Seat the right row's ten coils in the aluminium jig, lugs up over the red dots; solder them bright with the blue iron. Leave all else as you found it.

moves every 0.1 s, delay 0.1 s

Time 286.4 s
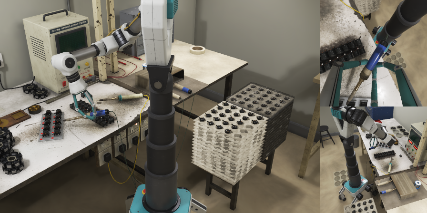C531 R419735627533594495486500401011t500475698i503505699m497505699e453664698

R504524501
R500517499
hold
hold
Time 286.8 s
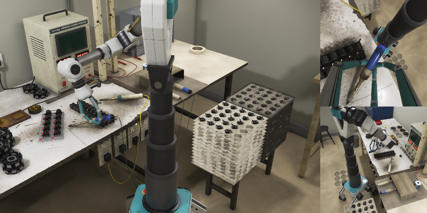C531 R423744629534594495486500401011t500475698i503505699m497505699e456666698

hold
hold
hold
hold
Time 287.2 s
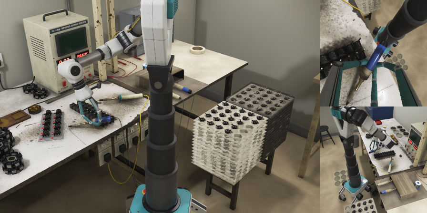C531 R423745629534594495486500401011t500475698i503505699m497505699e457666698

hold
hold
hold
R500497499
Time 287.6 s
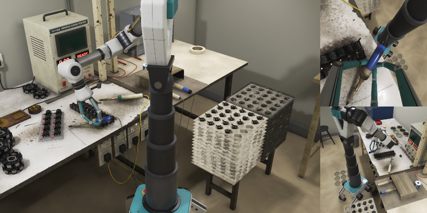C531 R423745629534594495486500401011t500475698i503505699m497505699e457666698

R500489499
R499478499
R491469498
R480466498
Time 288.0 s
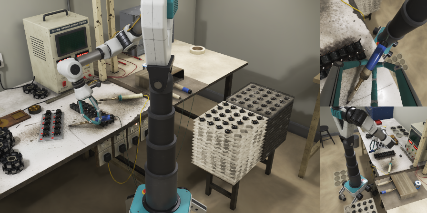C531 R422742629534594495486500401011t500475698i503505699m497505699e456665699

R466475497
R460486497
R464495496
R473498497
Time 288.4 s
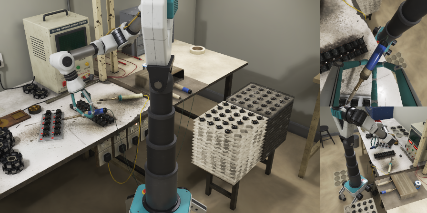C531 R413733628534594495485500401011t500475698i503505699m497505699e449662696

R485498498
R493498499
hold
hold
